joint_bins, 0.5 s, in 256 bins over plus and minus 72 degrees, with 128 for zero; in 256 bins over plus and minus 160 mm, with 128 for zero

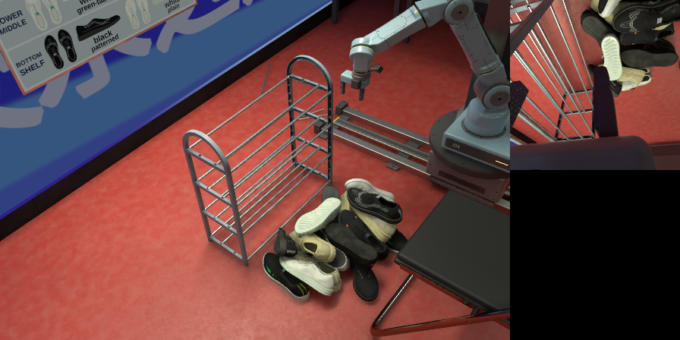R joints 48 25 1 95 -20 70 -65, 407 -367 550, 0 0 -100, 0 100 0, 72. Torso joints 10. Base. Camera 1727 430 1593, -50 -55 -67, -67 74 -10

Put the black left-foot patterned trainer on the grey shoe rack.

134 136 127 103 121 149 113 255 128 128 128 128
